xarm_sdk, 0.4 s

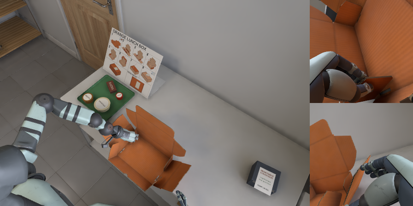R 402 -251 115, 22 95 -22, 96 -17 23, 81, tips 12 -10 103, 17 86 105, 3 89 105, -11 90 103. L 529 109 54, 35 16 -93, -40 92 1, 0, tips 12 -33 104, 16 -43 104, 4 -45 104, -10 -48 102. Base. Camera 199 -331 1166, 44 37 -82, 64 -77 0
right.set_servo_cartesian([402.3, -250.9, 115.1, 133.4, -71.7, 125.2])
right.set_gripper_position(850)
right.move_thumb(12.4, -10.4, 103.2)
right.move_index(17.5, 85.6, 105.3)
right.move_middle(3.0, 89.2, 105.2)
right.move_ring(-10.5, 90.4, 102.5)
left.set_servo_cartesian([528.9, 108.8, 53.7, 179.6, 22.3, -156.8])
left.set_gripper_position(0)
left.move_thumb(12.4, -33.1, 103.8)
left.move_index(15.7, -43.0, 104.1)
left.move_middle(4.0, -44.8, 103.7)
left.move_ring(-10.1, -47.6, 101.8)
base.move(0.0, 0.0, 0.0)

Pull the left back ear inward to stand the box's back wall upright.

right.set_servo_cartesian([395.4, -215.4, 70.5, 117.6, -75.4, 138.4])
right.set_gripper_position(848)
right.move_thumb(12.5, -10.1, 102.7)
right.move_index(17.6, 89.2, 103.9)
left.set_servo_cartesian([529.3, 109.0, 51.8, 179.6, 22.1, -156.7])
left.move_thumb(17.3, -51.0, 95.8)
left.move_index(16.3, -32.9, 99.3)
left.move_middle(4.1, -38.6, 101.0)
left.move_ring(-10.6, -47.0, 101.2)
base.move(0.0, -0.1, 0.0)
